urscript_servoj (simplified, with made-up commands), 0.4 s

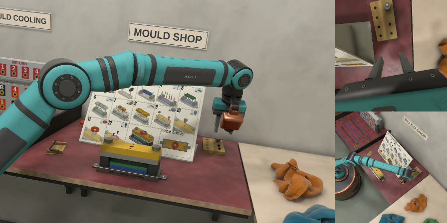R joints 37 35 54 15 83 116, 869 -528 129, 26 13 -96, 44 -90 0, 44. Base. Camera -195 -816 444, 87 43 -24, 47 -88 11
servoj([0.6391, 0.6192, 0.9403, 0.2678, 1.4423, 2.0294])
rq_move(153)
set_base([0.000, 0.000, 0.0000])

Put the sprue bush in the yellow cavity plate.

servoj([0.5713, 0.7842, 0.7122, 0.3986, 1.4501, 2.0049])
